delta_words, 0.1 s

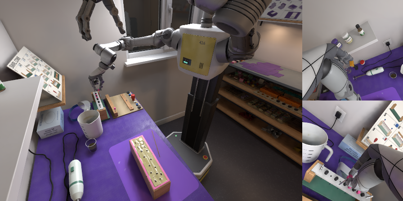R -362 486 827, -2 100 -1, -89 -3 -46, 0, tips 17 39 135, 17 62 136, 7 48 70, -11 45 62. L -149 81 493, 0 100 0, 74 0 67, 104, tips 9 10 133, 25 -112 135, 6 -113 135, -11 -113 131. Base. Camera 687, -1 58 82, 100 1 0

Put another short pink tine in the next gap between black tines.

R left 14 down 11 near 2 tipleft 1t501508498i501492498m500500500r500500500 L left 1 B500500500
